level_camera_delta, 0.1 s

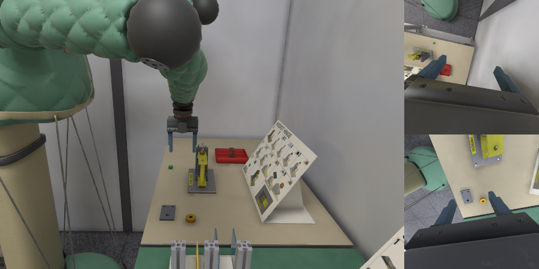R -60 381 917, 0 100 0, 100 0 3, 74. L -315 -39 1562, 0 100 0, -2 0 100, 110. Base. Camera 602, 1 33 94, 100 -3 0

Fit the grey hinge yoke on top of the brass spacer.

R476509450500500501500 L500500500 B500500500
